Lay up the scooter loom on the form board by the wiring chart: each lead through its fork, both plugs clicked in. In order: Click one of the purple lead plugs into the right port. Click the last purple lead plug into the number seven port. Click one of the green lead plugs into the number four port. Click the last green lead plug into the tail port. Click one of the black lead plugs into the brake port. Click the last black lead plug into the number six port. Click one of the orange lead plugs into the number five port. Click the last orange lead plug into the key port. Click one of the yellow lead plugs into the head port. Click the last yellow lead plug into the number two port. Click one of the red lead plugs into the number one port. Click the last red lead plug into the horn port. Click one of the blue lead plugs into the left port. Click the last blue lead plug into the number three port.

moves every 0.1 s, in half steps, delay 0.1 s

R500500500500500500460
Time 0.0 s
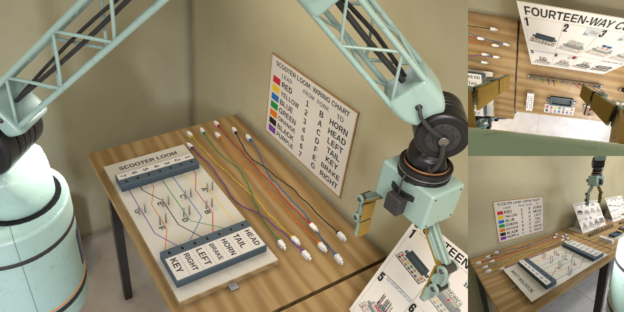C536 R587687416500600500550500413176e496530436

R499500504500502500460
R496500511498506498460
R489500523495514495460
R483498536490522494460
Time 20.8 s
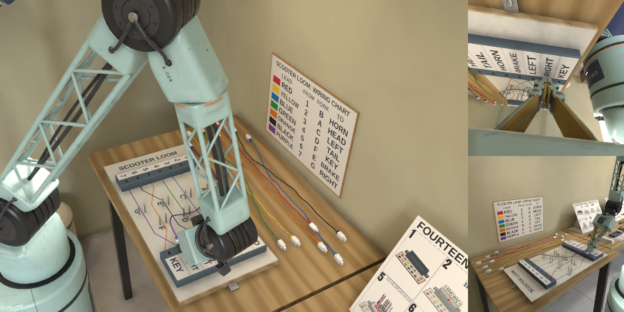C536 R476738472466574559413500451000e471562433

hold
hold
R500510500
R500512500
R500514500
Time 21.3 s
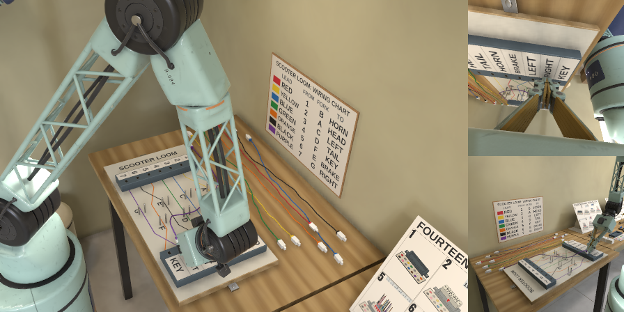C536 R476738472466573559413500451000e472563432

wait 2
R500508500
R500504500
R500500500
R500498500
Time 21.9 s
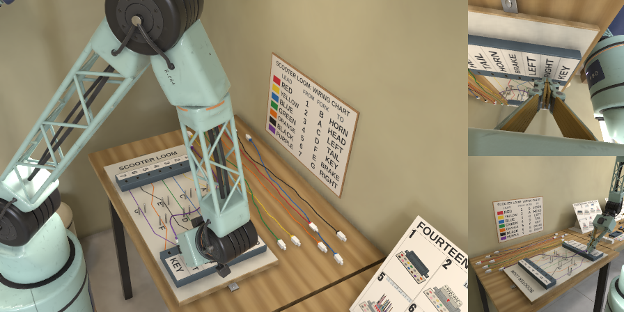C536 R476738472466573559413500451000e472563432

hold
hold
hold
R505490493500500500538
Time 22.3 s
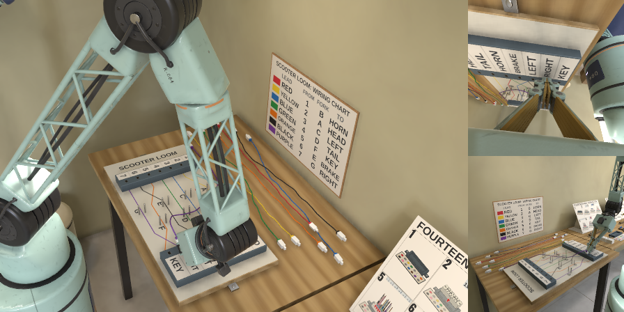C536 R476738472467574558413500451000e471562432

R508480488
R506478490498500498500
R503484497493498497500
R501486504482498494500
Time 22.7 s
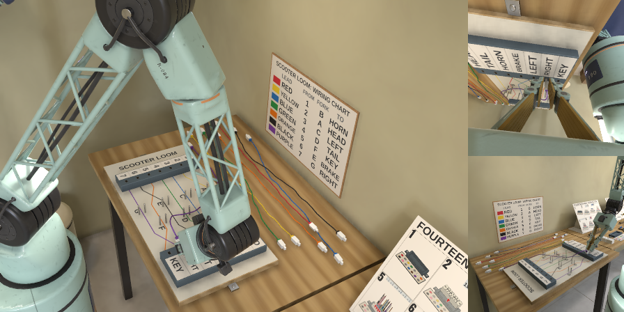C536 R477735470467574558413500451021e468560433

R499486506474498491500
R497482513467498489500
R497482513464498487500
R495480515464498485500
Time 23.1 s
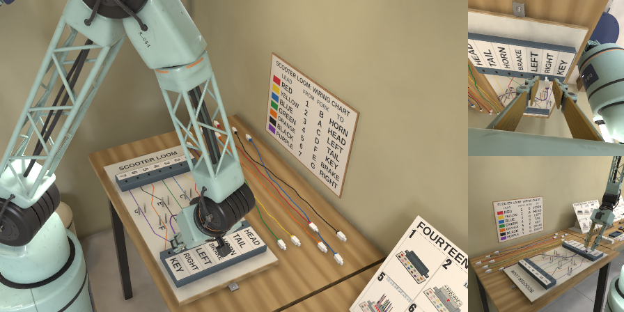C536 R477732472471585544413496450038e456551444

R495482515466498487500
R497482515471498488500
R498486511477498491500
R497490507486500493500
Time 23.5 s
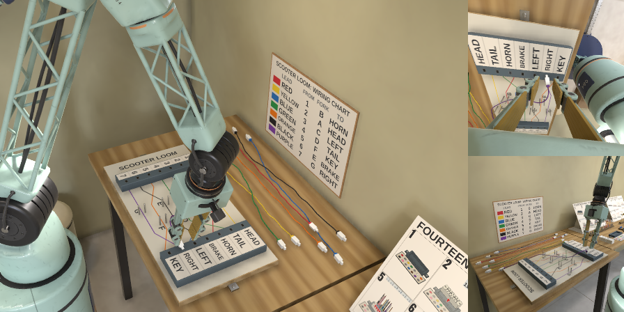C536 R476728475479595522414492450038e439543458

R501496504491500496500
R500498500
hold
hold
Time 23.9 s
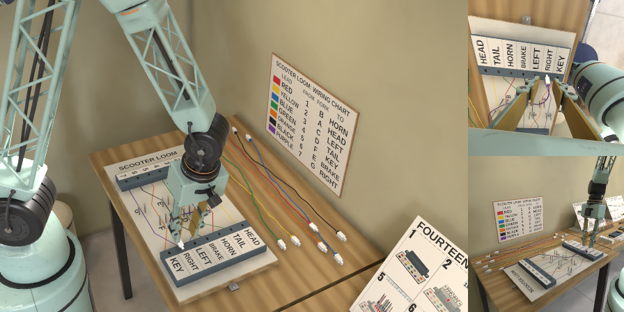C536 R475727476482597514413491451038e434541462

hold
R498506502500496500496
R497510505502494500500
R493514508502490500500
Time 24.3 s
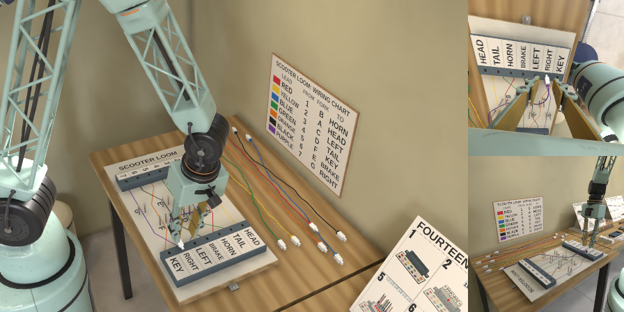C536 R475727476482597514414491450038e434541462

R493516506502488498500
R493522506
R493524504500496498500
R495522505
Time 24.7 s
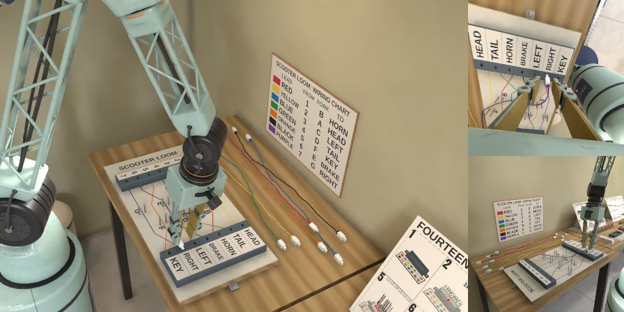C536 R474731477482597514417493444034e438542463

R497516505
R500510500
hold
hold
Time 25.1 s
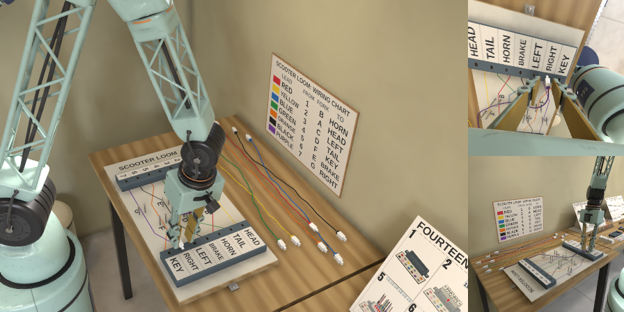C536 R473734478482598513418493443034e441543464

R498498500500500500466
hold
R500500500
hold
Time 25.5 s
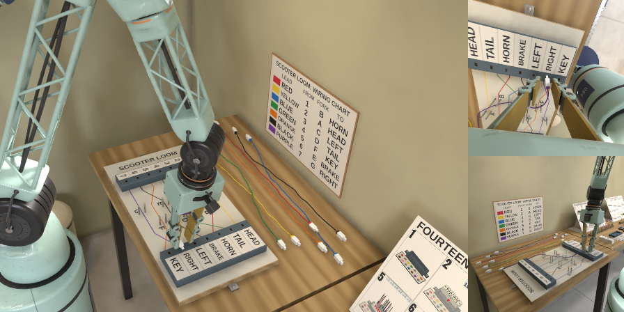C536 R473734478482598513418493443026e441543464

hold
hold
R500500500
R498492502
R497484505
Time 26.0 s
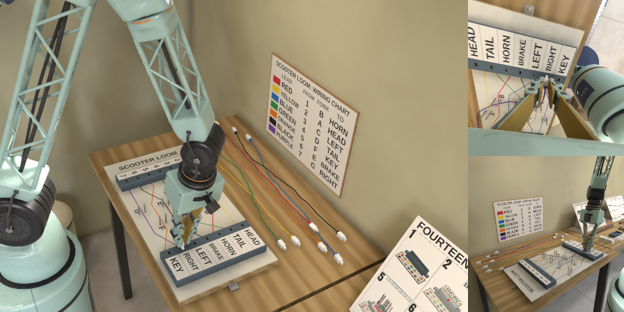C536 R473734478482598513418493443012e441543464

R497484505505500503500
R500492500510502506500
R503500495519504510500
R504502491527504512500
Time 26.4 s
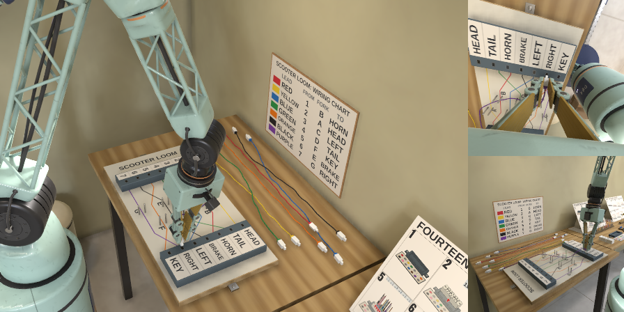C536 R473731478481597516418493443012e439542463

R506504489532506515500
R505504487534506517500
R508504488534506517500
R507504486535506519500
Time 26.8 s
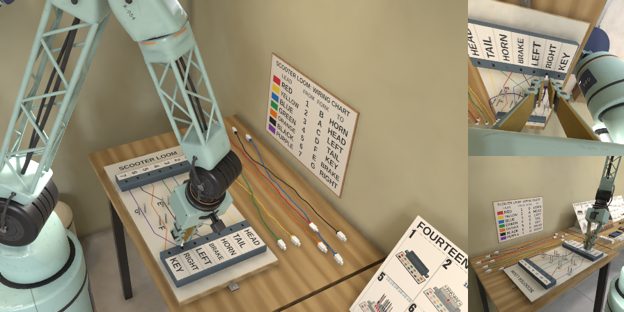C536 R474732476473589537416497446012e451548451

R507506486535506519500
R505506487534506517500
R504504489530506514500
R502504491523504511500
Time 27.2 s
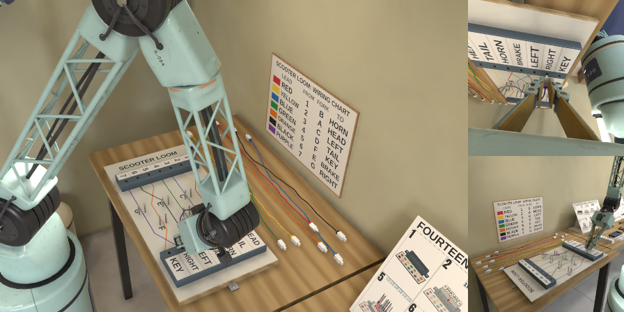C536 R475733474464573558414499449012e468559435

R501502496514502509500
R502502498510500506500
hold
hold
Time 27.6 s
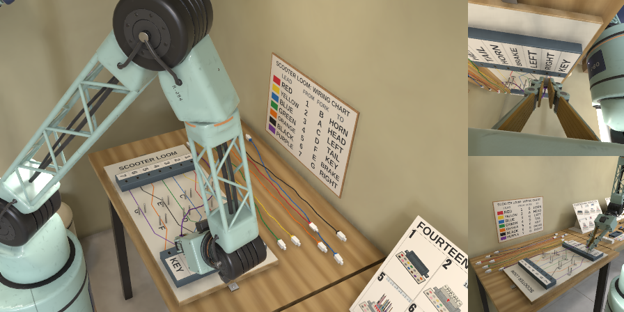C536 R476733472461563568413500450012e476567426

hold
R500506500498502498500
R498512500
R498514500
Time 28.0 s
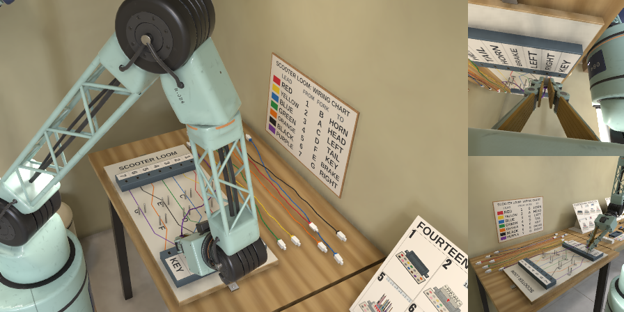C536 R476734472461562568413500450012e477567426

R500514500
R500514500
R500518500498500498500
R500518500
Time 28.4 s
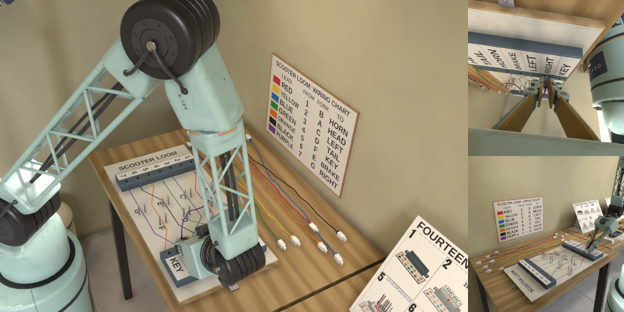C536 R476736472462562568413500451012e479570425

R500518500
hold
hold
hold
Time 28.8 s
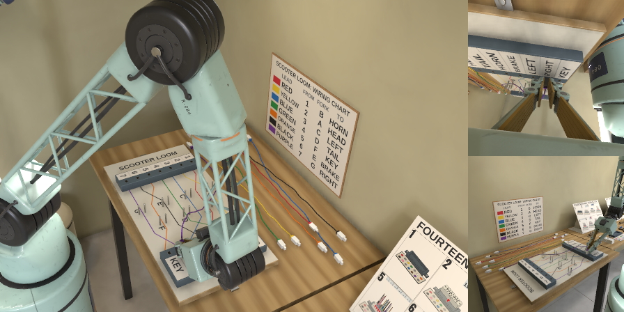C536 R476738472462562569413500451012e480571424

R500506500
R500502500
R500500500
R500498500
R500498500
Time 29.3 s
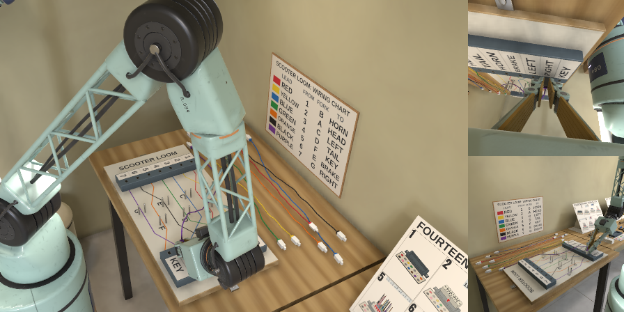C536 R476738472462563568413500451012e480570425

hold
R500498500
hold
R500498500500500500512
hold
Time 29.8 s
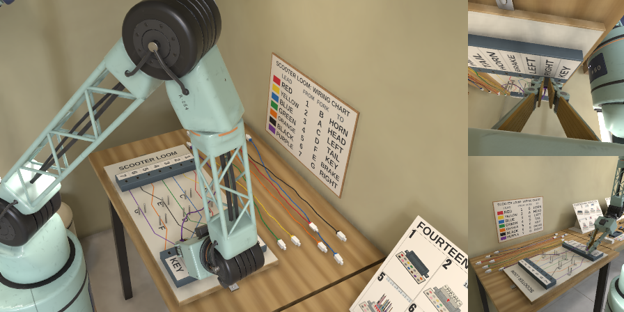C536 R476737472462563567413500451012e479570425

hold
hold
hold
R503490493
R507476486
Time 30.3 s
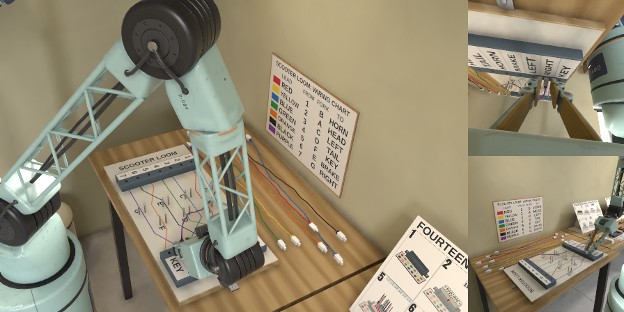C536 R476737472462563567413500451024e479569425

R512452479
R513430477
R509410484
R503404495
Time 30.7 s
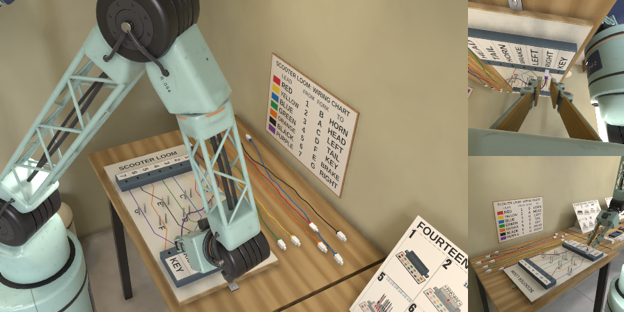C536 R478725468463564567413500451024e470563426

R498414502
R498430502
R501454504
R500472502
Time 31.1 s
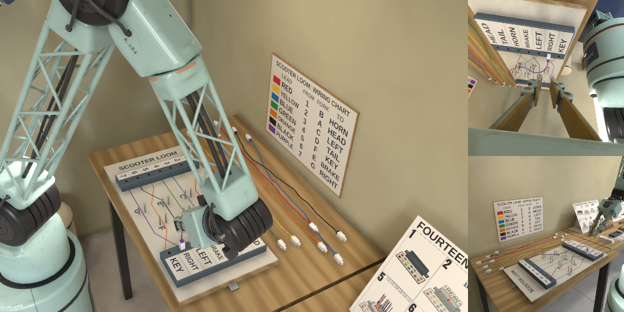C536 R478708468463565567413500451024e454552432

R498488502
hold
hold
hold
